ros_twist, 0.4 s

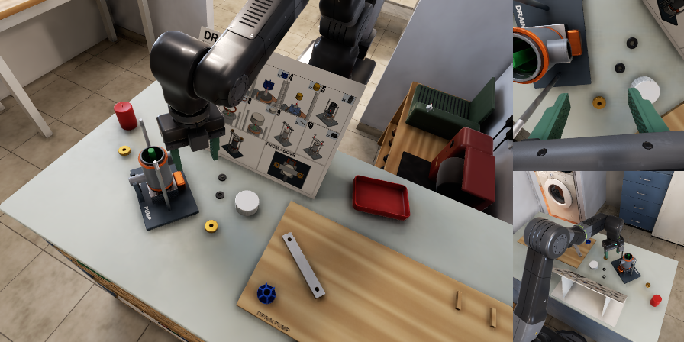R 665 -103 160, -1 0 -100, -81 59 1, 66. Base. Camera 962 153 646, -55 -22 -80, -48 88 9

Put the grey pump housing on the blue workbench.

twist: {linear: {x: 0.066, y: -0.170, z: 0.092}, angular: {x: 0.00, y: 0.00, z: 0.00}}
gripper: {position: 0.066}
cmd_vel: {linear: {x: 0.000, y: 0.000}, angular: {z: 0.000}}
